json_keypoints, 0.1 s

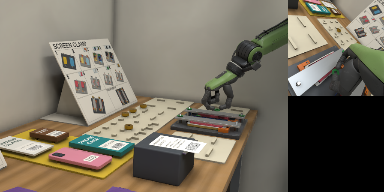R 220 -276 60, -3 2 -100, 98 -17 -3, 6, tips 18 32 106, 18 61 108, 7 44 64, -10 42 57. Base. Camera 726 816 345, -22 -95 -20, -97 22 4
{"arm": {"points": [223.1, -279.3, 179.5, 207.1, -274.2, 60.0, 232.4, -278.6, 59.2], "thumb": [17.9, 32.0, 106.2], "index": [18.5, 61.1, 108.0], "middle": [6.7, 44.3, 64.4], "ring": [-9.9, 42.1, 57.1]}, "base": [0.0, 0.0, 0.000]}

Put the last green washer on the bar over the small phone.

{"arm": {"points": [194.7, -235.0, 181.5, 184.0, -230.8, 61.6, 204.0, -232.5, 61.4], "thumb": [18.4, 34.5, 104.9], "index": [18.9, 58.2, 105.8], "middle": [6.8, 44.3, 64.4], "ring": [-9.9, 41.3, 57.8]}}
